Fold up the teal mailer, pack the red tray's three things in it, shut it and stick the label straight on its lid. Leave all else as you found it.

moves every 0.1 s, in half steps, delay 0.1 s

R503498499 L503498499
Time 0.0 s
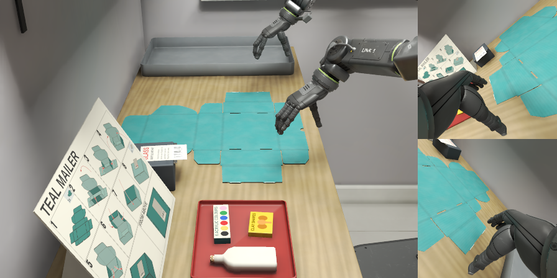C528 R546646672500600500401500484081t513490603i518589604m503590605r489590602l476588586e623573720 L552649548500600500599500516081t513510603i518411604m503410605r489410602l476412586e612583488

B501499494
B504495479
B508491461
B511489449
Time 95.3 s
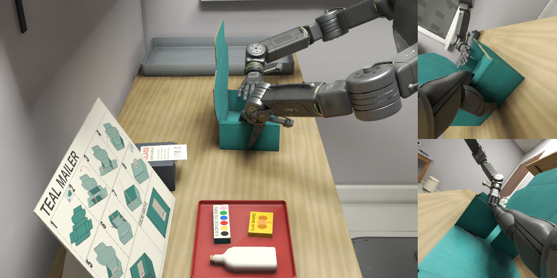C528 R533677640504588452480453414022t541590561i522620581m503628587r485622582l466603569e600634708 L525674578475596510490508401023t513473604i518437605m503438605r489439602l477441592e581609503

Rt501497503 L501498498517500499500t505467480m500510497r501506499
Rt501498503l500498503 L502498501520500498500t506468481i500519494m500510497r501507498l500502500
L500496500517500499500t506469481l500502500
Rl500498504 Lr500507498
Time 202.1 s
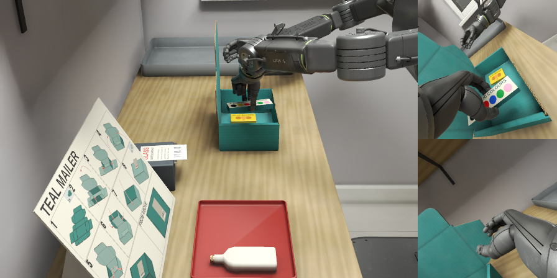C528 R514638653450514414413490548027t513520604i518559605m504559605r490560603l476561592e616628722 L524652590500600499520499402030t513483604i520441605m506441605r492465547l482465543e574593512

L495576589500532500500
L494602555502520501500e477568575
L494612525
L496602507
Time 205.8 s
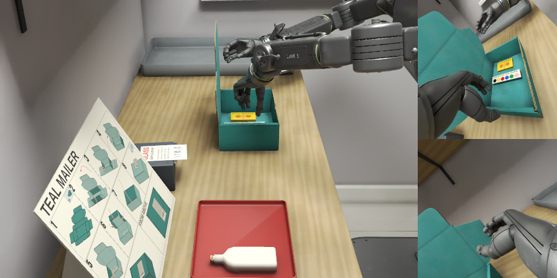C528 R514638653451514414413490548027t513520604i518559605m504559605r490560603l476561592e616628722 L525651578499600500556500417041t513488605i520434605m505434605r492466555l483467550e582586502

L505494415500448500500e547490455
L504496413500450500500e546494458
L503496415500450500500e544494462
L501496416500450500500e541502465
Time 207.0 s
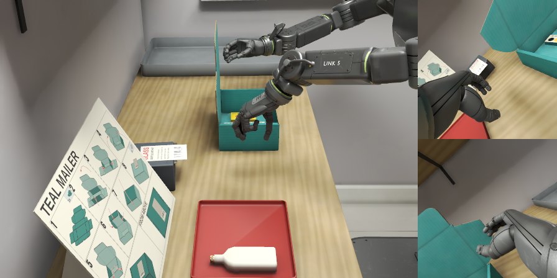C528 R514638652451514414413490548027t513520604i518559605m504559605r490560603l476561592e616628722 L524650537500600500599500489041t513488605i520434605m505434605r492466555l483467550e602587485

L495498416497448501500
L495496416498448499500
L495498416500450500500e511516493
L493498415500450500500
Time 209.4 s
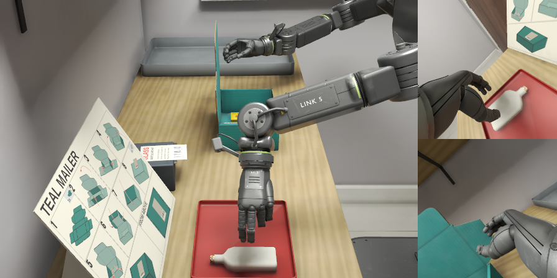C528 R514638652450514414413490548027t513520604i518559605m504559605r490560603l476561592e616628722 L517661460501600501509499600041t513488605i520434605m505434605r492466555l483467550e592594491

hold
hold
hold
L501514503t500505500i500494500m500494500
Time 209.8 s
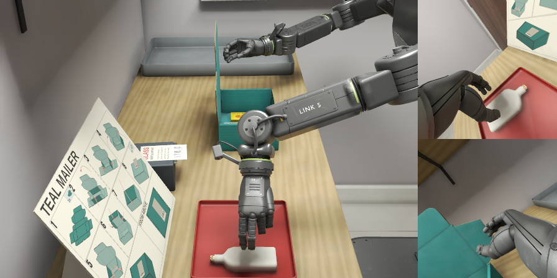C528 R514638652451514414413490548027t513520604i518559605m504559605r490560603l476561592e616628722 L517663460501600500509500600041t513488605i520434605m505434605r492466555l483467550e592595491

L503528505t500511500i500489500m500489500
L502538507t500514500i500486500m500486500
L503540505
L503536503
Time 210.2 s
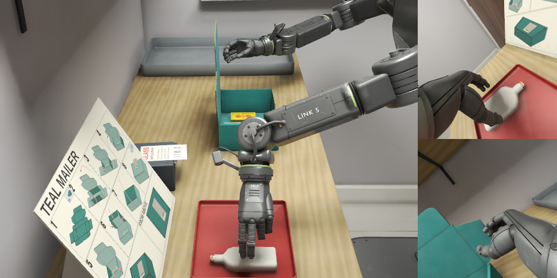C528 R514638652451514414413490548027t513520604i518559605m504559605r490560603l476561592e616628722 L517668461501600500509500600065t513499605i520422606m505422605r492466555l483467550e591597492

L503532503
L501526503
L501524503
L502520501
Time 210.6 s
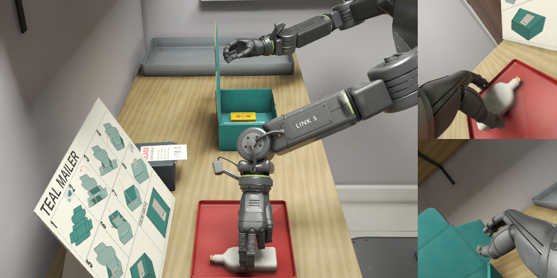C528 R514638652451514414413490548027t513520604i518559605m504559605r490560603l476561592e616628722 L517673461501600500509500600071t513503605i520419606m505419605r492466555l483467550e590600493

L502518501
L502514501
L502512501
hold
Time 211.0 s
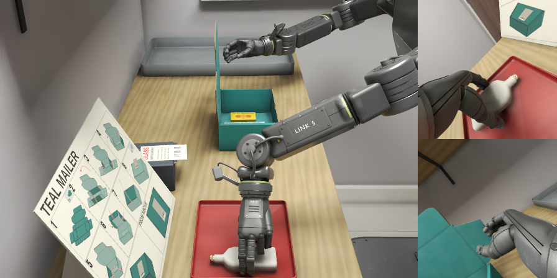C528 R514638652451514414413490548027t513520604i518559605m504559605r490560603l476561592e616628722 L517676461501600500509500600071t513503605i520419606m505419605r492466555l483467550e589602494

hold
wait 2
Lt500497500i500504500m500505500
hold
Lt500497500i500504500m500505500
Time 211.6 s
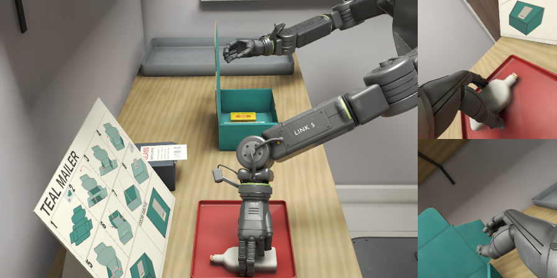C528 R514638652451514414413490548027t513520604i518559605m504559605r490560603l476561592e616628722 L517677461501600500509500600070t513502605i520420606m505420605r492466555l483467550e589602494

Lt500497500i500504500m500505500
Li500504500m500505500
Lt500497500i500504500m500505500
Li500504500m500505500
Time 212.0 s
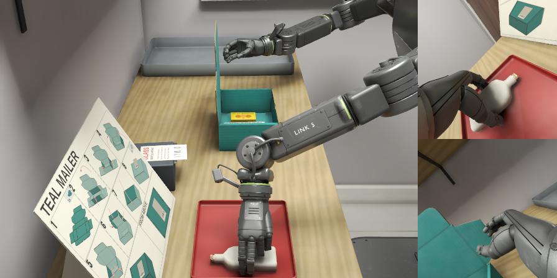C528 R514638652451514414413490548027t513520604i518559605m504559605r490560603l476561592e616628722 L517677461501600500509500600059t513498605i520425606m505427605r492466555l483467550e589602494

Lt500498500i500504500m500505500
Lt500502500i500504500m501500500
Lt500499500i500500499m500501500
Lt500492500i500502500m500503499r500500499
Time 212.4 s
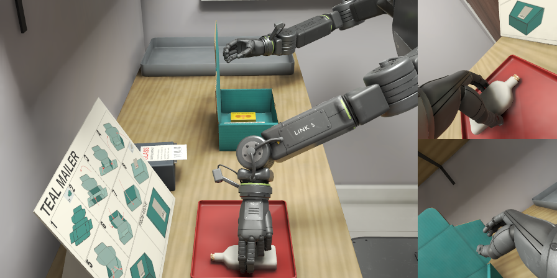C528 R514638652451514414413490548027t513520604i518559605m504559605r490560603l476561592e616628722 L517677461501600500509500600057t513499605i520429606m505430605r492466555l483467550e589602494

Lt500485500i499504500m500507499r500500497l500500498
Lt500484500i499506500m500508499
Lt500485499i499508499m500509498
Lr500500498l501500498
Lt501485499r500500498
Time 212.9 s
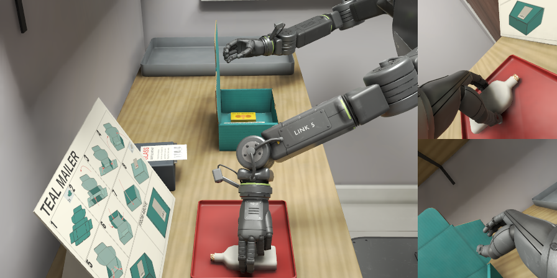C528 R514638652451514414413490548027t513520604i518559605m504559605r490560603l476561592e616628722 L517677461501600500509500600053t513496605i520430605m505430605r492466552l482467548e589602494

Li500506500m500508499r500500498l500500498
hold
Lr499500498l500500498
hold
L504490501
L504478501r500499498l500499499
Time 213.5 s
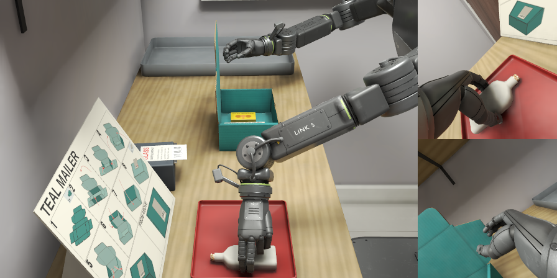C528 R514638652451514414413490548027t513520604i518559605m504559605r490560603l476561592e616628722 L517677461501600500509500600054t513496605i520430605m505431605r492467549l482467544e589602494

L507450504500502500500
L509416510500510500500
L510398520500520500500
L514402532500534500500e551450462
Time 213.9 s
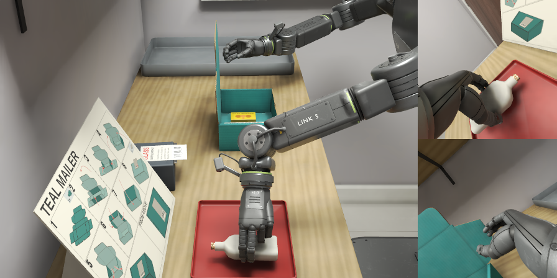C528 R514638652451514414413490548027t513520604i518559605m504559605r490560603l476561592e616628722 L518669462501600500512500599054t513496605i520430605m505430605r492466548l482466544e591599492

L515420543500542500500
L516442552500548500500
L516458560500550500500
L514472566502552501500
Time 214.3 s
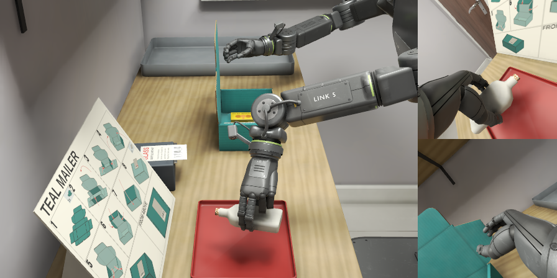C528 R515638652451514414413490548027t513520604i518559605m504559605r490560603l476561592e616628722 L519657467500600499530501595054t513496605i520430605m505430605r492466548l482466543e600592486

L510480571502552501500
L509488575501550498500
L508492577501550498500
L507494578500550500500
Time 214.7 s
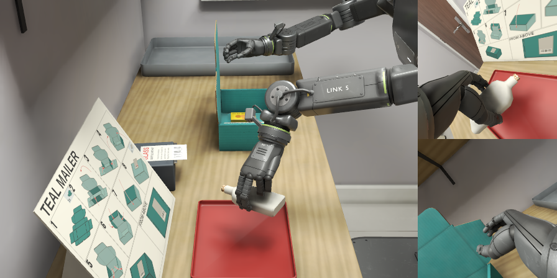C528 R514638652451514414413490548027t513520604i518559605m504559605r490560603l476561592e616628722 L521654480501600499559500581054t513496605i520430605m505430605r492466548l482466543e607592482

L507496578502550501500
L507496578502550501500e512494496
L509496579500550500500
L509494579500552500500
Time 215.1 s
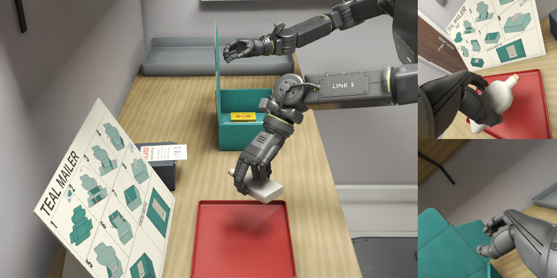C528 R514638652451514414413490548027t513520604i518559605m504559605r490560603l476561592e616628722 L521653492500600499579500561054t513496605i520430605m505430605r492466548l482466543e610592481

L509496579500552500500
L507494578502550501500
L507496578502550501500
L507494578500550500500
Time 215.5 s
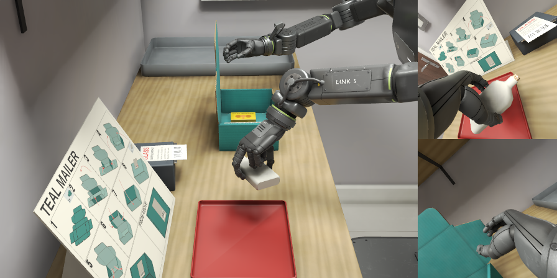C528 R514638652451514414413490548027t513520604i518559605m504559605r490560603l476561592e616628722 L522653505500600499593500537054t513496605i520430605m505430605r492466548l482466543e611592480

L507496578500550500500
L507496578500550500500
L507496578503550499500
L507494578503552499500
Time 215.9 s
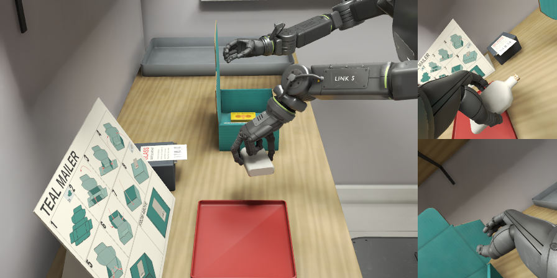C528 R514638652451514414413490548027t513520604i518559605m504559605r490560603l476561592e616628722 L523652517500600499600500510054t513496605i520430605m505430605r492466548l482466543e610592481

L507494578500552500500e480488510
L508494577500550500500e474484514
L508496577500550500500
L507496578502550501500
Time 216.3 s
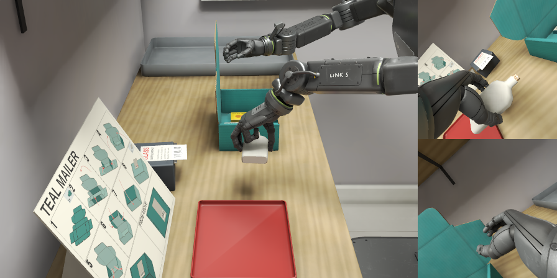C528 R514638652451514414413490548027t513520604i518559605m504559605r490560603l476561592e616628722 L524652530500600499598500481054t513496605i520430605m505430605r492466548l482466543e607590482

L507494578502550501500
L507494578502550501500
L507494578500550500500
L507496578500550500500
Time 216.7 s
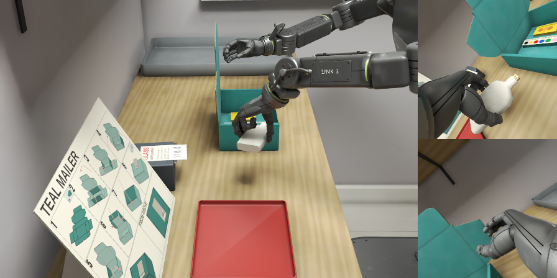C528 R514638652451514414413490548027t513520604i518559605m504559605r490560603l476561592e616628722 L525651542500600499589500455054t513496605i520430605m505430605r492466548l482466543e602589485

L507496578500552500500
L505496578502552501500
L504498577502550501500e452498537
L500498576502550501500e451502538
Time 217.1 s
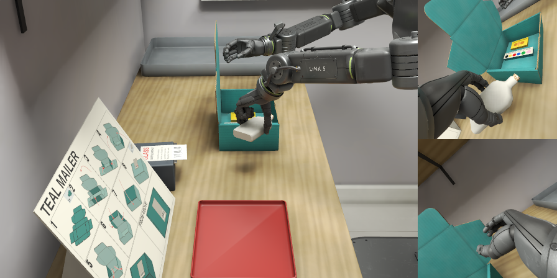C528 R514638652450514414413490548027t513520604i518559605m504559605r490560603l476561592e616628722 L525651555500600499573499431054t513496605i520430605m505430605r492466548l482466543e596588489

L497498577500550500500e447502545
L497500577500550500500
L497500579502550501500
L497500579502550501500
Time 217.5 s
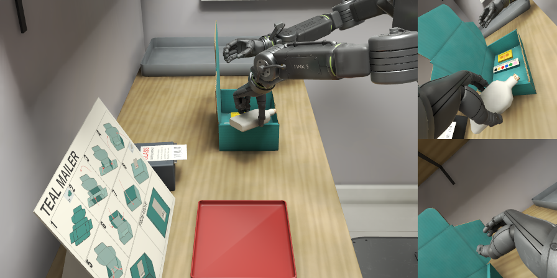C528 R514638653450514414413490548027t513520604i518559605m504559605r490560603l476561592e616628722 L524651567500600499551499414054t513496605i520430605m505430605r492466548l482466543e588588496

L495500578501550503500
L495500577501552503500
L495504577500552500500
L495512577500550500500e450530574
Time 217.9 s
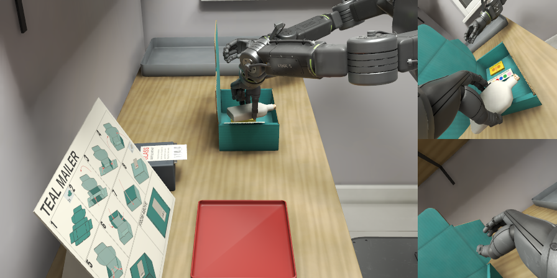C528 R514638653450514414413490548027t513520604i518559605m504559605r490560603l476561592e616628722 L523652580500600499525500403053t513496605i520430605m505430605r492466548l482466543e579592504

L493536571502546501500e453536577
L491570558502538501500
L492596542501526503500
L494608523
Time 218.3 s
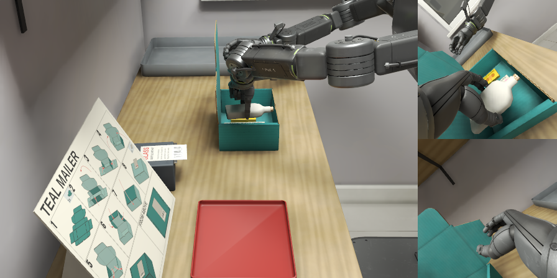C528 R514638653450514414413490548027t513520604i518559605m504559605r490560603l476561592e616628722 L522659591500600500500500400053t513496605i520430605m505430605r492466548l482466543e572598516

L495598509499506502500
L497580501
L499554497e499532516
L501530498e499512510
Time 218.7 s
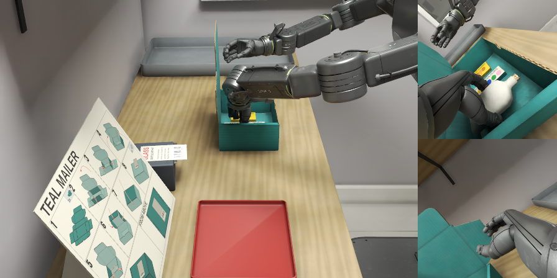C528 R514638653451514414413490548027t513520604i518559605m504559605r490560603l476561592e616628722 L521673593500600500496500400053t513496605i520430605m505430605r492466548l482466543e570608522

hold
hold
hold
hold
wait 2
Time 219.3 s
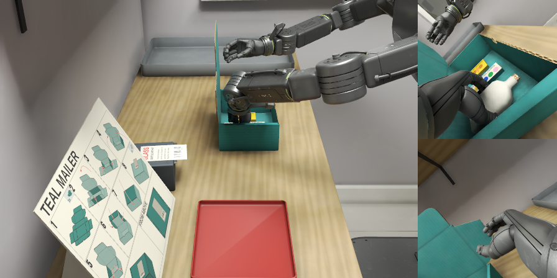C528 R514638653451514414413490548027t513520604i518559605m504559605r490560603l476561592e616628722 L520677593499600500496500400054t513496605i520430605m505430605r492466548l482466543e570609523

L503500497
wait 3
Lt501489500i500505500m500507499r500499500l500499500
Lt500496500i500502500m500502500
Lt500501500i500499500m500499500r500501500l500501500
Lt500501500i500499500r500501500l500501500
Lt500501500i500498500m500498500
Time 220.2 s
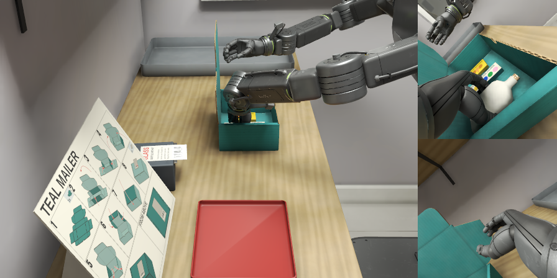C528 R514638653451514414413490548027t513520604i518559605m504559605r490560603l476561592e616628722 L520677593499600500496500400055t513497605i520429605m505430606r492465548l482465543e570609523

Lt500502500i500497500m500497500
Lt500504500i500496500m500495500
Lt500503500m500495500
Lt500501500m500496500
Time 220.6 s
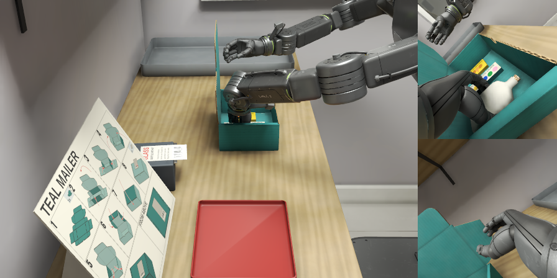C528 R514638653451514414413490548027t513520604i518559605m504559605r490560603l476561592e616628722 L520677592499600500496500400061t513500604i520426605m505427605r492466548l482467543e570609523

Lt500498500m500497500
L503492499m500499500
L506454500m500501500
L509412499503500499500i500499500m500501500r500500501l500500501
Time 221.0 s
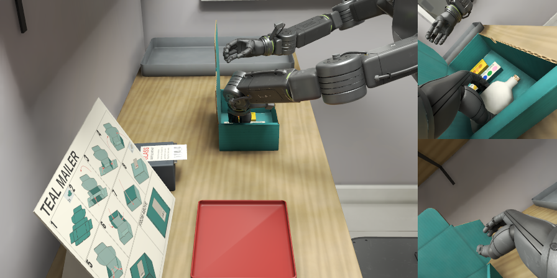C528 R514638653451514414413490548027t513520604i518559605m504559605r490560603l476561592e616628722 L520677593499600500496500400064t513500604i520424605m505424605r492466548l482467543e570609523

L513382494505494497500i500498500m500498500r500500503l501500503e510442465
L517376487513488494500m500498500r500501503e515444456
L517396476518480489500t499499500r500500505l501501505
L515422467526474486500
